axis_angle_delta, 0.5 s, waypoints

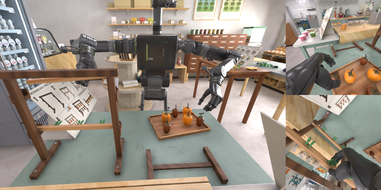R 613 -294 342, 97 26 -1, -2 3 -100, 10, tips 15 33 124, 23 58 126, 7 58 125, -10 43 56, -22 42 51. L 417 259 132, 14 -53 -84, -98 -17 -6, 51, tips 15 -14 125, 23 -80 125, 6 -80 126, -10 -40 66, -21 -40 59. Base. Camera 1063 -20 491, -90 -7 -43, -8 100 -1

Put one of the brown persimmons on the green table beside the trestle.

right position: 0.0 0.0 0.0; rotation: -0.95 0.22 0.23 0.1; gripper: 0.0; thumb: 0.3 2.8 -1.2; index: -0.3 -1.6 -0.7; middle: -0.1 -1.3 -0.7; ring: 0.0 0.0 0.0; little: 0.0 0.0 0.0
left position: -0.5 3.7 -2.2; rotation: -0.24 0.17 0.95 14.0; gripper: 5.1; thumb: 0.0 0.0 0.0; middle: 0.0 0.0 0.0; ring: 0.0 0.0 0.0; little: 0.0 0.0 0.0
base: 0.0 0.0 0.0
